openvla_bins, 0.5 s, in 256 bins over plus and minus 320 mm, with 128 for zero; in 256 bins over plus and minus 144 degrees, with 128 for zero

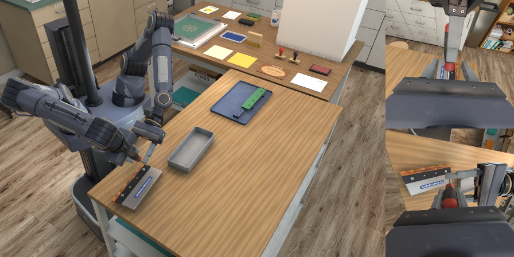R -206 91 1115, 22 35 91, 40 -88 24, 29. L -197 99 1143, -40 88 -25, -90 -31 32, 60. Camera 996, 1 -75 -66

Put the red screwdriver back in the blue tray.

128 128 128 128 128 128 0 128 129 128 128 128 128 47
